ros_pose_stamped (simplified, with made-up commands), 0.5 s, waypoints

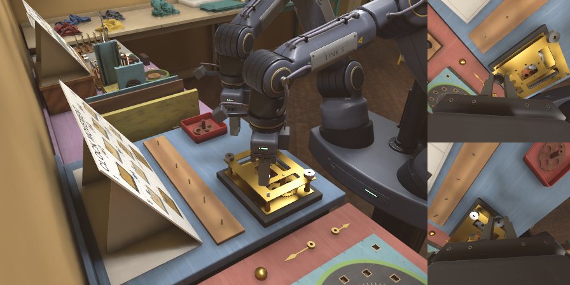R 456 -175 118, 1 0 -100, -67 -74 0, 21. L 508 20 117, 0 0 -100, -66 -75 0, 21. Base. Camera 835 442 553, -38 -74 -55, -87 48 -5
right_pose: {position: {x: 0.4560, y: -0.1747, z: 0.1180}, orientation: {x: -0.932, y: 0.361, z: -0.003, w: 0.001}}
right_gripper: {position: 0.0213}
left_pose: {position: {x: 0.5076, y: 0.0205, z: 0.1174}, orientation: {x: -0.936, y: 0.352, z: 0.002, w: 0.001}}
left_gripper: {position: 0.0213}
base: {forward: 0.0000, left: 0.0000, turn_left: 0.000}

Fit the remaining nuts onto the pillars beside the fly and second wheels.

right_pose: {position: {x: 0.3936, y: -0.1332, z: 0.1180}, orientation: {x: -0.990, y: -0.139, z: 0.000, w: 0.001}}
right_gripper: {position: 0.0000}
left_pose: {position: {x: 0.4997, y: 0.0287, z: 0.1176}, orientation: {x: -0.982, y: 0.190, z: 0.003, w: 0.001}}
left_gripper: {position: 0.0000}
base: {forward: -0.0001, left: 0.0000, turn_left: 0.000}
